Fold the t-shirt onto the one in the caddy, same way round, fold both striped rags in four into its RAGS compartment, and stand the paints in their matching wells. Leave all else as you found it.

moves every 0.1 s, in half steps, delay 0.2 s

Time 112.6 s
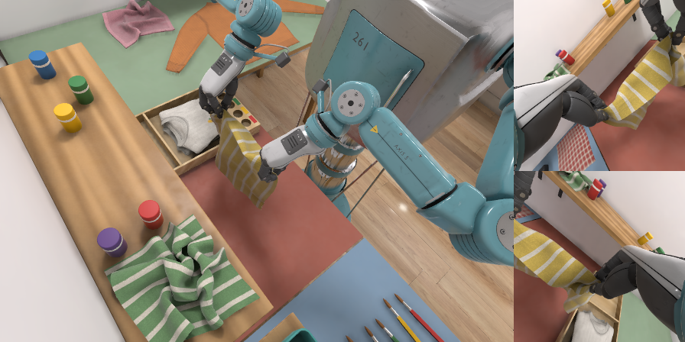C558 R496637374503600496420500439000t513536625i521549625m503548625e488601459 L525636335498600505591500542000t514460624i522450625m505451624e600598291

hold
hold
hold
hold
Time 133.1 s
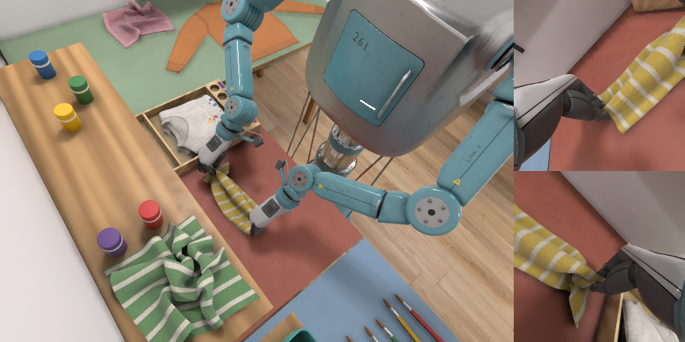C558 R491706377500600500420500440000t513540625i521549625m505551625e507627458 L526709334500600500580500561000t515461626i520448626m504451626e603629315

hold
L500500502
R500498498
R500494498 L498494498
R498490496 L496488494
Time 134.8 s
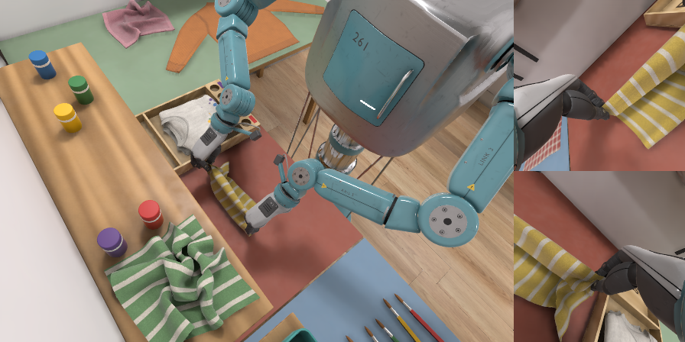C558 R488692372500600500420500440000t513541625i522549625m504550625e503623458 L522693328499600501580500561000t516460626i521447626m507450626e603623307

R494472492 L494468488
R494474492 L494470488
R494472490 L496472486
R496472490 L496470486
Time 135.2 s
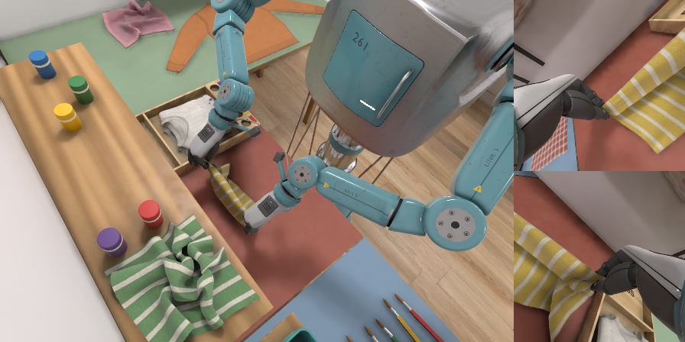C558 R486686370500600500420500440000t513541625i522549625m504550625e501621457 L521687326499600501580500561000t516460626i521447626m507450626e603620305

R496472490 L494470488
R494472492 L496470488
R494472492 L496470488
R496472492 L496470486
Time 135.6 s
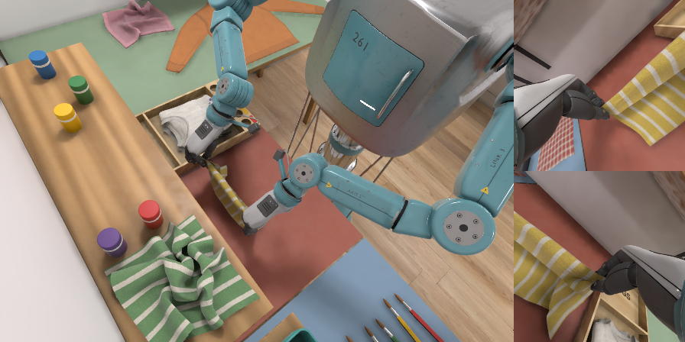C558 R485680368500600500420500440000t513541625i522549625m504550625e499619456 L520680323500600501580500561000t516460626i521447626m507450626e603617302

R496472490 L496470486e496480486
R494472490 L496470488
R494470490 L496470488
R496470492 L496470488
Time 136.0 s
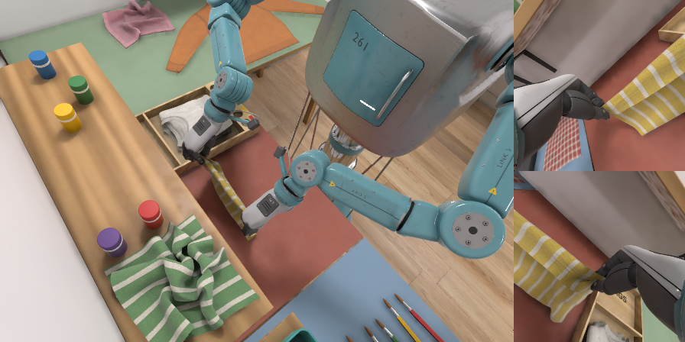C558 R484674366500600500420500440000t513541625i522549625m504550625e497617454 L519674320499600501580500561000t516460626i521447626m507450626e603614299

R496470492 L496470488
R494470492e490484494 L496470488
R494470490e488482492 L496470488
R494470490 L496470488
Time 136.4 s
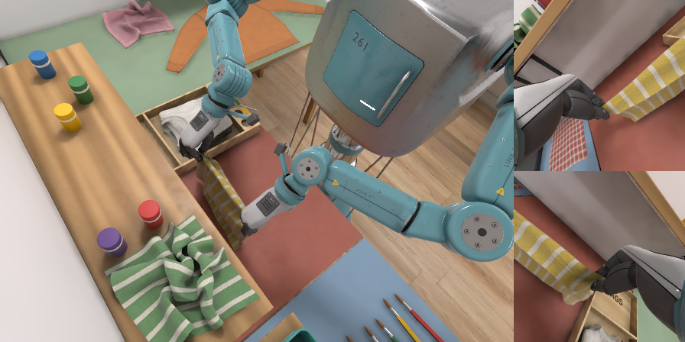C558 R483667364500600500420500440000t513541625i522549625m504550625e496615453 L518667318500600501580500561000t516460626i521447626m507450626e602611297

R494470490 L496470488
R494470490 L496470488
R496472492 L498472490
R496476492 L498476492
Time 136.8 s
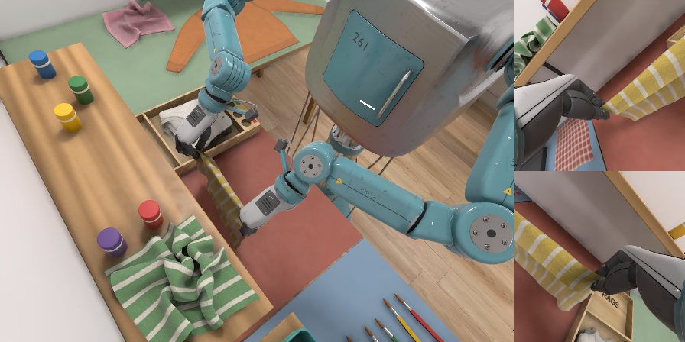C558 R482661362500600500420500440000t513541625i522549625m504550625e494612451 L517661316499600501580500561000t516460626i521447626m507450626e602608295

R496480494 L498482492
R498486496 L498488494
hold
hold
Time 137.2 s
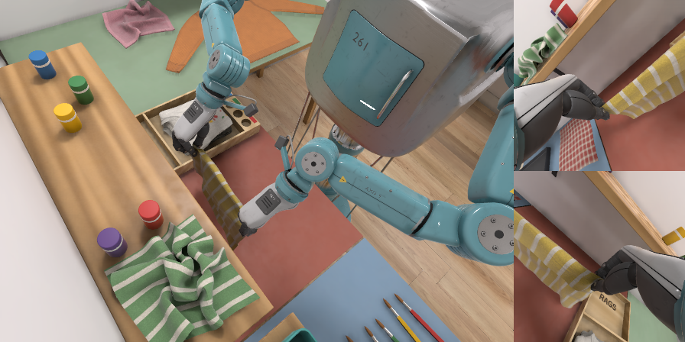C558 R481656360500600500420500440000t513541625i522549625m504551625e493610449 L517656314500600501580500561000t516460626i521447626m507450626e602605294

L500500500
hold
hold
hold
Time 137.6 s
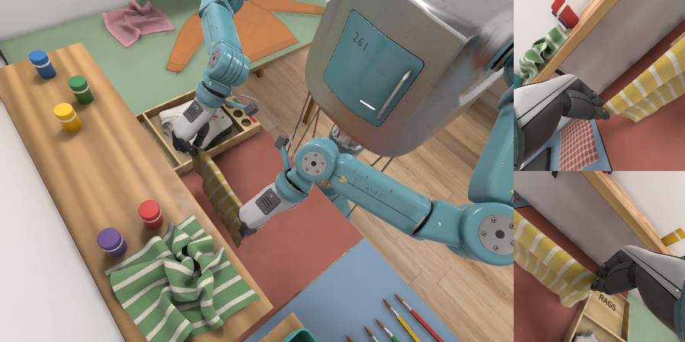C558 R481656360500600500420500440000t513541625i522549625m504551625e493610448 L517656314500600501580500561000t516460626i521447626m507450626e602605294

hold
hold
hold
hold
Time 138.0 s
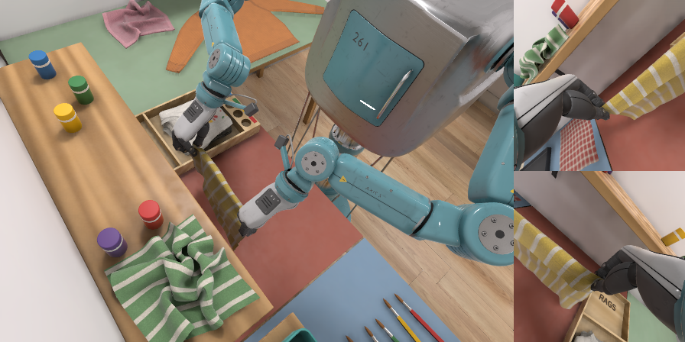C558 R481656360500600500420500440000t513541625i522549625m504551625e493610448 L517656314500600501580500561000t516460626i521447626m507450626e602605294

hold
hold
hold
hold
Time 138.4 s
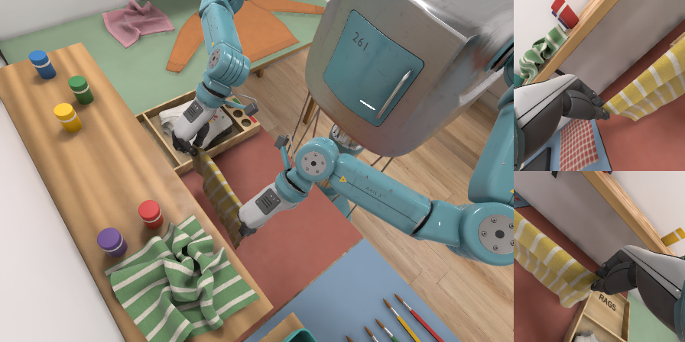C558 R481656360500600500420500440000t513541625i522549625m504551625e493610448 L517656314500600501580500561000t516460626i521447626m507450626e602605294

hold
hold
hold
hold
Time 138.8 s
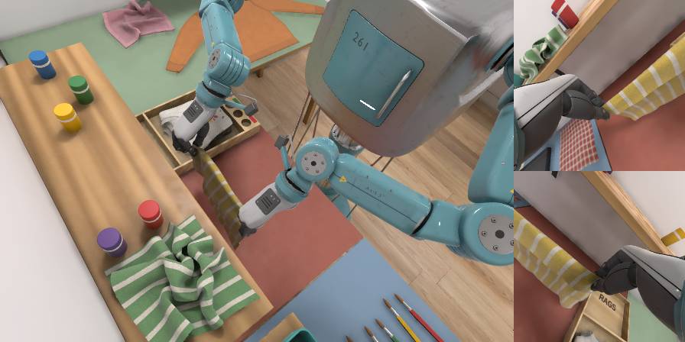C558 R481656360500600500420500440000t513541625i522549625m504551625e493610448 L517656314500600501580500561000t516460626i521447626m507450626e602605294

R498504500 L500506500500500498500
R498510500 L498512500
R498518498 L498518498
R498522498500500498500 L498520498500500498500
R498526498502500498500 L498524498502500498500e496502504
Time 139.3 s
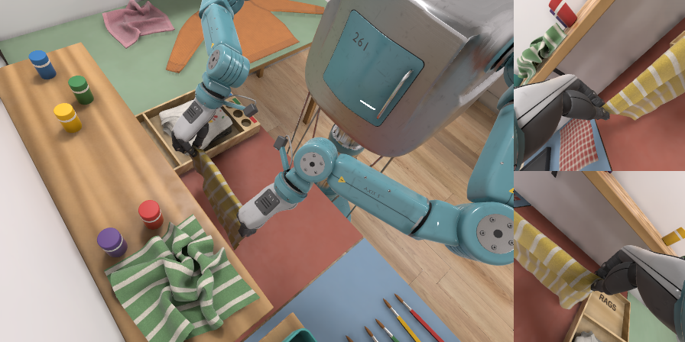C558 R481657360500600500420500440000t513541625i522549625m504551625e493611448 L516657314500600501580499561000t516460626i521447626m507450626e602606294

R498528498502500498500 L498526500502500498500
R500528498502500498500 L498528498
R500526498 L498528500502500498500
R500524498500500498500 L500526500502500496500
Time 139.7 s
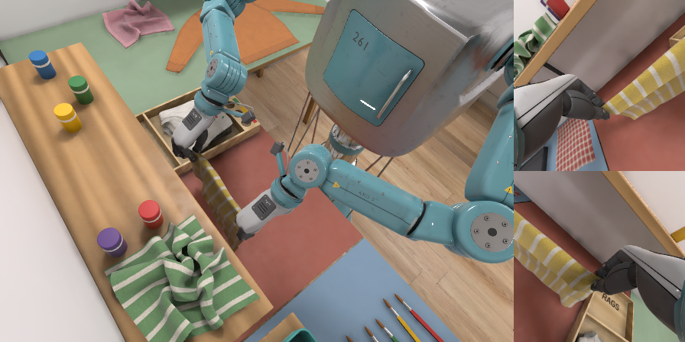C558 R481662360501600501420502440000t513541625i522549625m504551625e494612448 L516662314502600502579497561000t516460626i521447626m507450626e601607296

R500524498502500496500 L500524500
R500524500502500496500 L500522500502502496500
R502522500502500496500 L500522500504500494500
R504520502504500494500 L502520502504500494500
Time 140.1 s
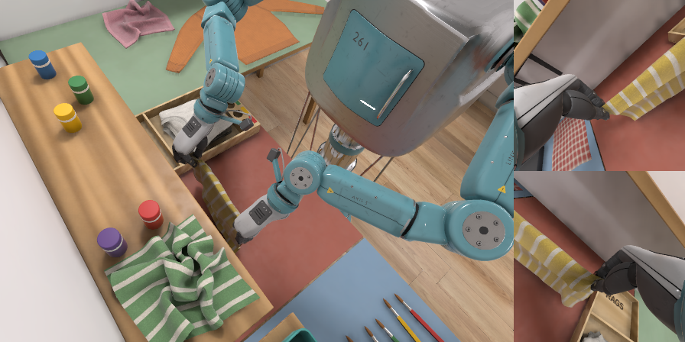C558 R481668359503600502420504440000t513541625i522549625m504550625e495614447 L516668314504600503579495561000t516460626i521447626m507450626e600609297

R508520504506500492500 L506520506506500494500
R512520508508500490500 L512520510508500492500
R514518512508500490500 L514518510506500490500
R516518514506500492500 L516518512506500490500
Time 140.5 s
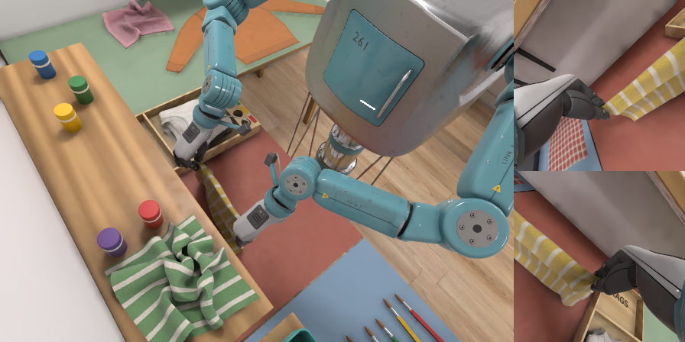C558 R482672360508600505421509440000t513542625i522549625m504550625e496615446 L517672314508599506579490560000t516460626i521447626m507450626e600610298

R516518516506500492500e498498502 L518518514506500492500
R518518516508500492500 L520518514508500492500
R516516514508500492500 L520516514508500492500
R518518514506500490500 L518518514506500492500
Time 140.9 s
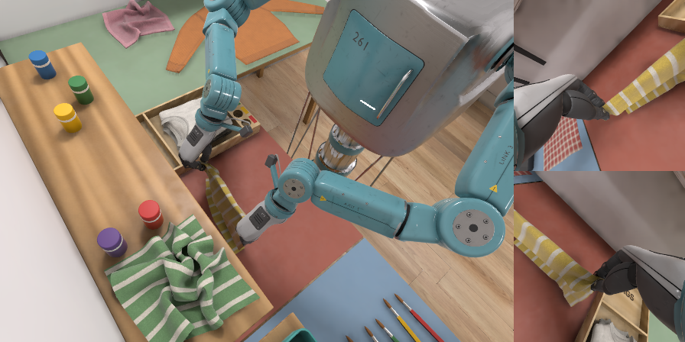C558 R486676363514598510422518441000t513542625i522549625m504550625e497616446 L520676317515598511578481559000t516460626i521447626m507450626e600611299

R516516514506500490500 L516518514506500492500
R514516512506500492500 L516518512506500490500e496500500
R516516510506500492500 L516516510506500492500
R516518512506500492500 L514516510506500492500
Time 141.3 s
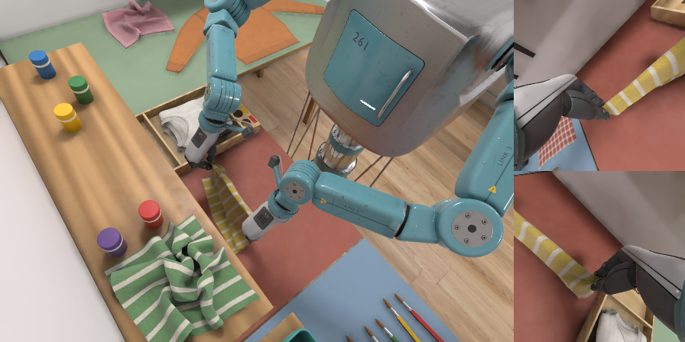C558 R489680366521597515423526442000t513542625i522549625m504550625e497617446 L524680320521597516577474558000t516460626i521447626m507450626e601613300

R514516512506500494500 L514516512506500492500
R510510508504500496500 L510510508
hold
hold
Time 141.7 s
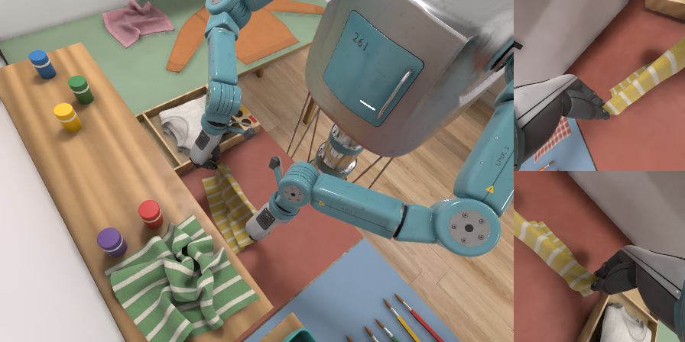C558 R493683369526595519425532443000t513542625i522549625m504550625e498618446 L528683323527594520575467557000t516460626i521447626m507450626e600613300

hold
hold
R500502502 L500500500
R506508506502500496500 L506506504502500498500
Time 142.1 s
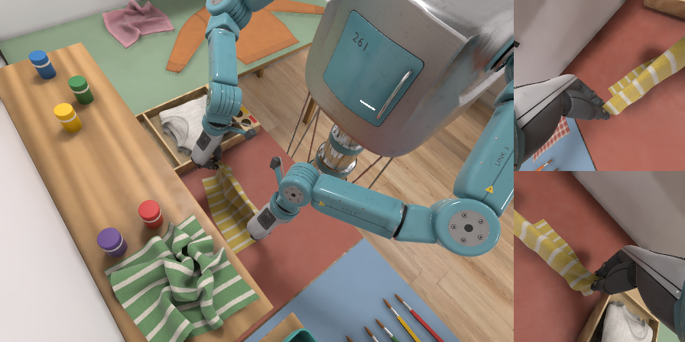C558 R494684369527594520425533443000t513542625i522549625m504550625e498618446 L528684323527594520575466557000t516460626i521447626m507450626e600614300

R512514510504500494500 L512514510506500494500
R514516512506500492500 L516518512506500492500
R516516514506500492500 L516516514506500492500
R518516514506500492500 L516516514506500492500
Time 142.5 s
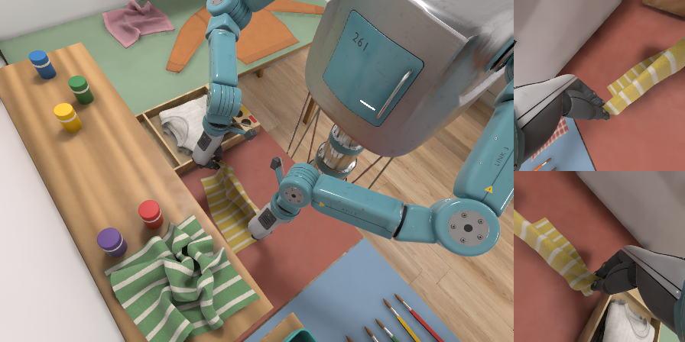C558 R495685370529593521426536444000t513542625i522549625m504550625e499619446 L530685324529593522574464556000t516460626i521447626m507450626e601614301

R518516512506500492500 L516516512506500492500
R516516512506500492500 L516516512506500492500
R516516512506500494500 L516516514506500494500
R516516514506500494500 L518516514506500494500
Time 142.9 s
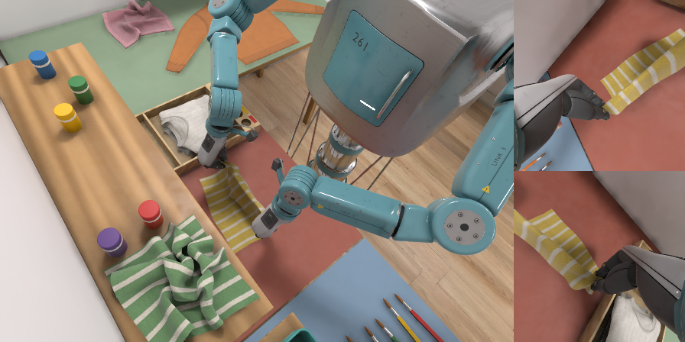C558 R499689373534590525428543445000t513542625i522549625m504550625e500620446 L533688327535590526572457555000t516460626i521447626m507450626e601616302

R518516514504500494500 L518516514504500494500
R518514514504500494500 L518514514504500494500
R518514516504500494500 L518514514504500494500
R518512516504500494500 L520514514504500494500
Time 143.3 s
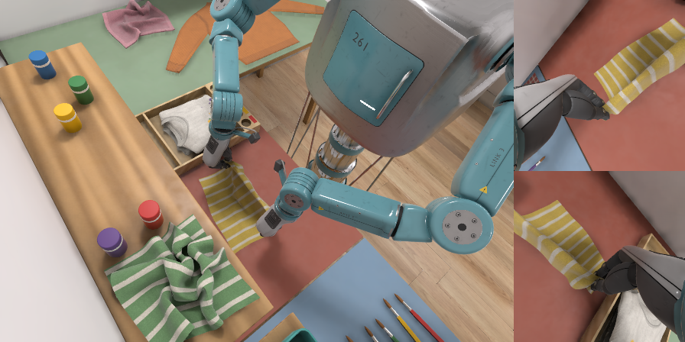C558 R503692376538588529430548447000t513542625i522549625m504550625e501621447 L537692330539587529570451553000t516460626i521447626m507450626e602617303

R520514516504500496500 L520514516504500496500
R520514514504500496500 L520514514504500496500
R518514514504500494500 L518514514504500494500
R514516512504500494500 L516516512504500494500
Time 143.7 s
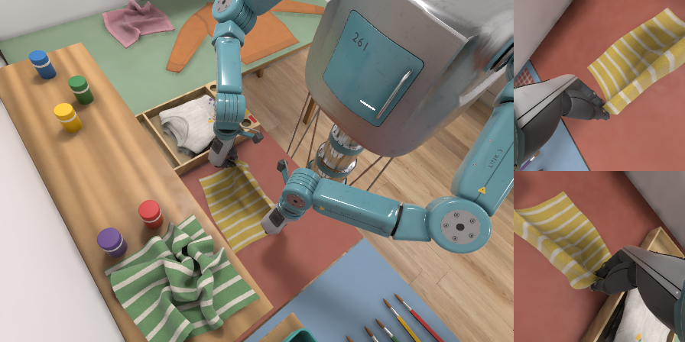C558 R507695379542585531432552449000t513542625i522549625m504550625e502623448 L542695333542585532568447551000t516460626i521447626m507450627e603619303

R512518512504500496500 L514518512504500496500
R512518510500500500500 L512518510500500500500
R512518508496500504500 L512520508496500504500e506502502
R508520506494500506500 L510520506496500506500e508504502
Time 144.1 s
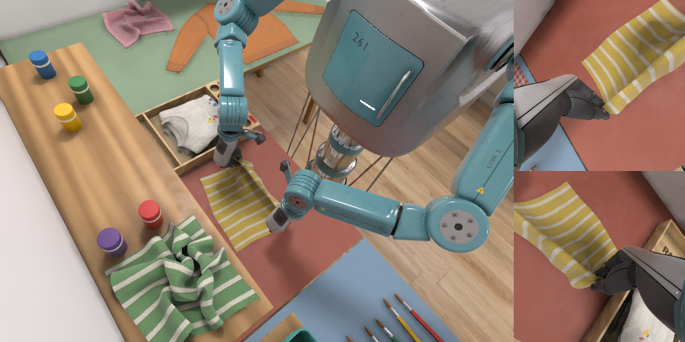C558 R510698382545583534434556450000t513542625i522549625m504550625e503624449 L545698336545582534566443550000t516460626i521447626m507450627e604621305

R506520506494500506500 L506520504494500506500e510508504
R504518506496500506500 L506518504496500506500e508508504
R504512504498500504500 L502512504496500504500
R502506502498500502500
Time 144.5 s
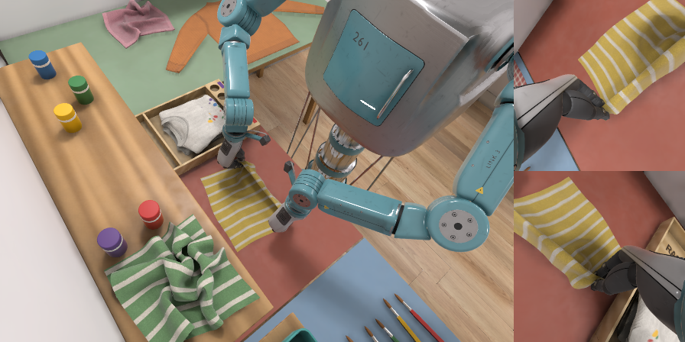C558 R512702383542586531432552448000t513542625i522549625m504550625e505626451 L547702337542585531568447552000t516460626i521447626m507450627e606622305

R500502500
hold
hold
L502500500
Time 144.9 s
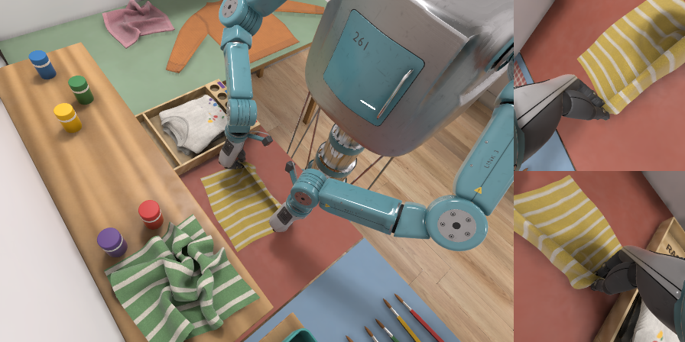C558 R513704384540587530431550447000t513542625i522549625m504550625e506626452 L548704338541586530569450553000t516460626i521447626m507450627e606623306

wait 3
R500498500 L502498500500500502500
R502498502t504521491i498489495m501497497 Lt502474490i499513494m498505496
R504498502500500502500t502496499i499511501m500515501 L504498502t500502499i500492500m498487500
R504498504t502476500i501528501m500527501 L504498502t499522499i500474500m498469501
R504496502t502469500i499529500 L504496502498500502500t499529499i499473500m499474500
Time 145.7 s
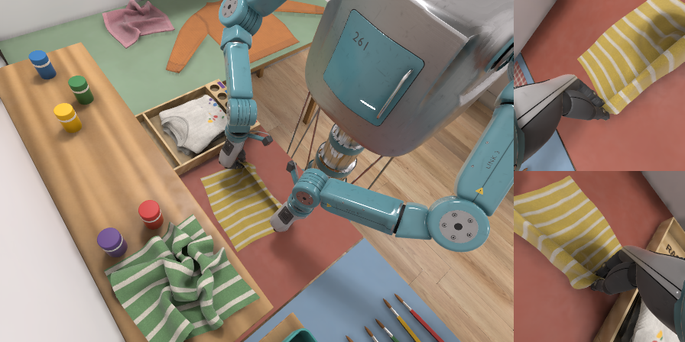C558 R513704384540587530431550447000t513542625i523549625m504551625e506626452 L548704338540587530569450552000t516460626i522447626m506450626e607623305

R502496502t501471500i498520499m500514500 L504496504t500526499i499479499m499484499
R502496502498500502500t500486499i498511499m500509499e494496502 Lt500514499i499491499m500492498
R504496502 L502498502500500502500m500495499
R504496502 L502496502
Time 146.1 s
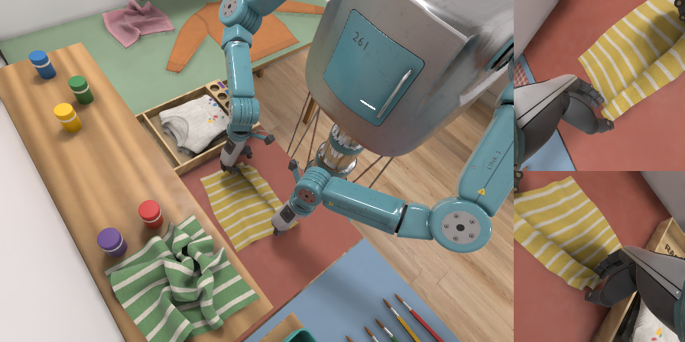C558 R514703384539587530431549447046t515516625i522577626m504576626e506626453 L549703338539587529569451553047t515483625i521421626m504422626e608623305

R504498502 L504496504
R504498502 L504496502
R504498502500500502500 L504496502500500502500
R502498504 L502496502
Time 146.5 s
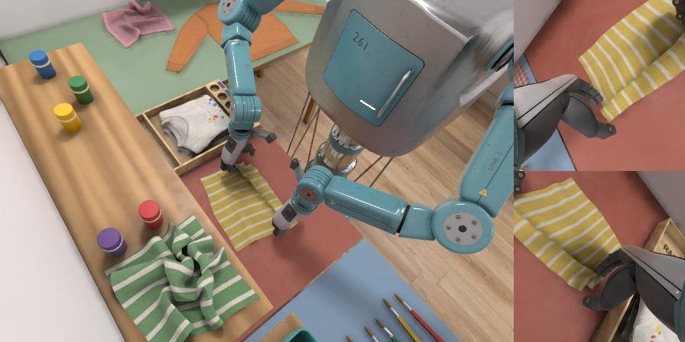C558 R514702385538588529430548447056t515511624i521582625m504582625e505626454 L549702339538588529570452553056t515489625i521418626m504418625e609623305

R502496504 L504498502498500502500
R502498502
hold
hold
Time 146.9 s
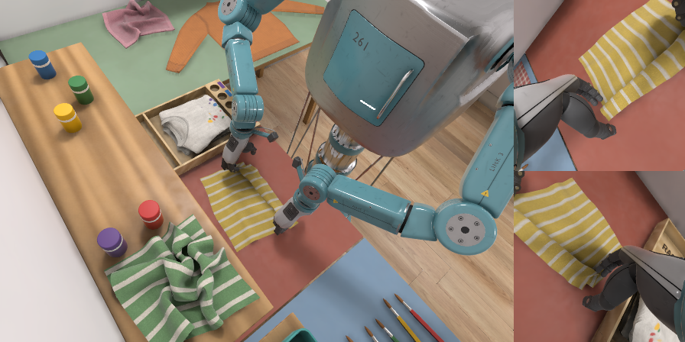C558 R515702385537588529430547447057t515511624i521582625m504582625e505626454 L550702339537588529571453553056t515489625i521418626m504418625e610623304

hold
R500494500498500502500 L500492500498502502500
R498486498496502504500 L498486500498502504500
R498478498494502508500 L498480500496502506500
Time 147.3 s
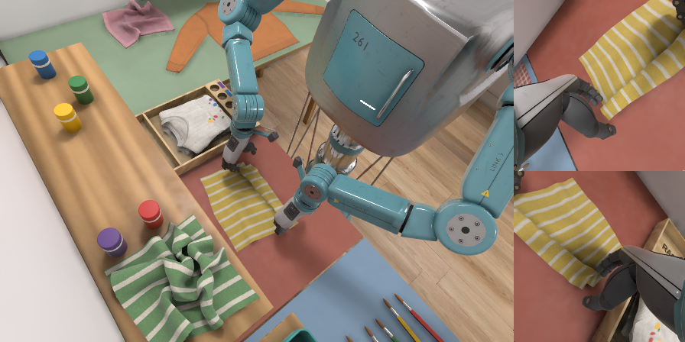C558 R515702385537588529430547447057t515511624i521582625m504582625e505626454 L550702339537589528571454553056t515489625i521418626m504418625e610623304

R498474500492502510500 L498474498492502510500
R498472500490504512500 L496472496490504512500
R496472500490504512500 L496472496490504512500
R496474498490504512500 L494474496492504512500
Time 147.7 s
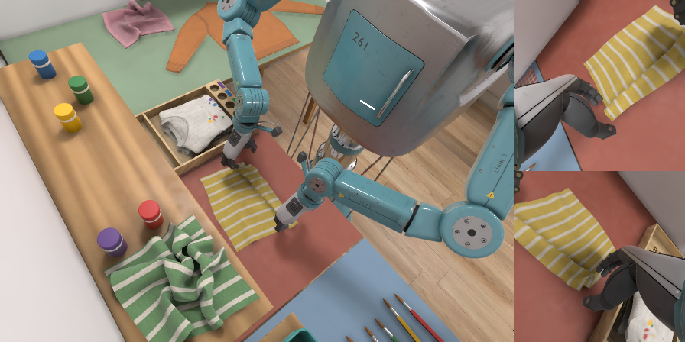C558 R514697385532592524426540446057t515511624i521582625m504582625e505625457 L550697339532592524574460554056t515489625i521418626m504418625e612622303

R496476498490504512500 L494476494492504512500
R496480500492504514500 L492480492490504512500
R496482500490504514500 L490482492490504514500
R496484498490506514500 L488484492490506514500
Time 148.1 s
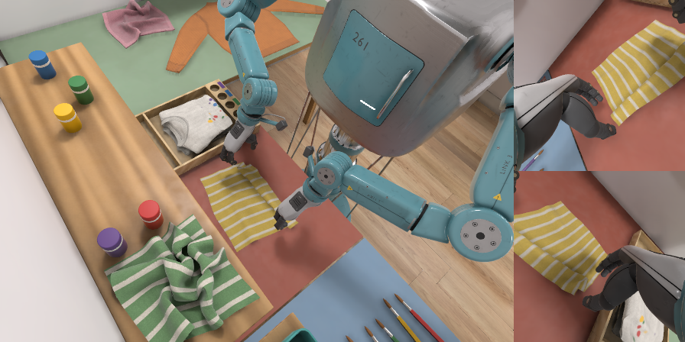C558 R513692384524596516421529446057t515511624i521582625m504582625e505625461 L548692337524596517579471554056t515489625i521418626m504418625e614621301

R494486498490508516500 L484486492490508514500
R494488498490508516500 L480488492490508516500e500494496
R492490500490508516500 L478490494490508516500e498496496
R492494500490506516500 L476492494490508516500e498500500
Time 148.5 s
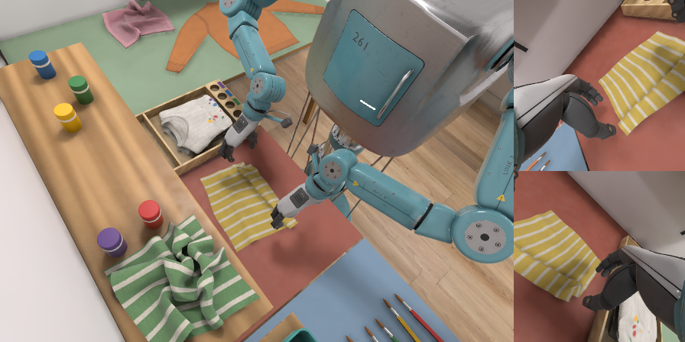C558 R512688384513599508416515448057t515511624i521582625m504582625e506625463 L544688335514599509584484552056t515489625i521418626m504418625e615620300

R494496500492506514500 L476494494492506514500e498502502
R494496498494504510500 L482498494494504510500
R496498498496504508500 L488500496494502508500
R498500500498502504500 L494500498
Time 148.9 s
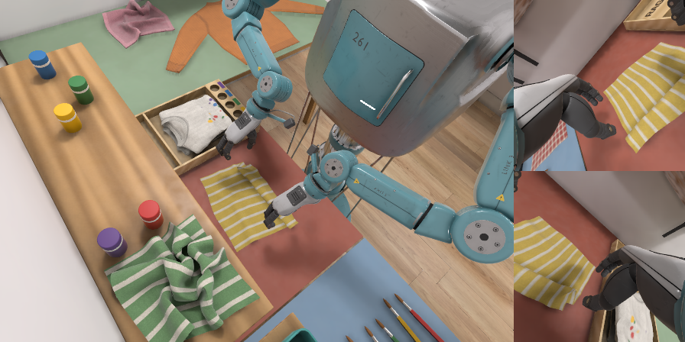C558 R510687383503600501412503452057t515511624i521582625m504582625e508627464 L539687334503600502588496548056t515489625i521418626m504418625e615619300

L498500500
hold
hold
R496504498t500504500i500499500 L498504500500502500500t500497500i500501500m500501500
R492508496t500508500i500496500m500498500e494496494 L498508500t500492499i500504499m500502499
